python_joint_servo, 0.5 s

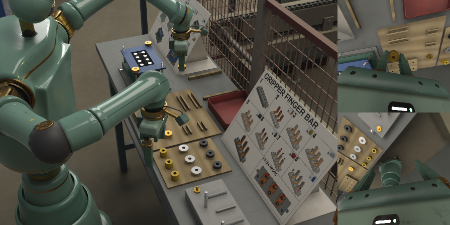R joints 121 49 -104 104 -110 110 -153, 472 -245 219, -1 0 -100, -17 -98 1, 110. L joints 124 48 -120 96 134 -92 71, 511 285 165, 2 -1 -100, 1 -100 1, 29. Torso joints 325. Base. Camera 607 -1144 1041, -8 79 -61, 100 9 -2
right.servo_j([2.107, 0.855, -1.813, 1.816, -1.922, 1.926, -2.663])
right.gripper.move(0.110)
left.servo_j([2.157, 0.837, -2.098, 1.681, 2.331, -1.613, 1.232])
left.gripper.move(0.029)
torso.move(0.325)
base.move(0.000, 0.000, 0.000)

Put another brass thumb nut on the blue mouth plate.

right.servo_j([2.104, 0.855, -1.814, 1.815, -1.923, 1.924, -2.662])
left.servo_j([2.262, 1.122, -2.164, 1.894, 2.288, -1.699, 1.946])
left.gripper.move(0.000)
torso.move(0.326)
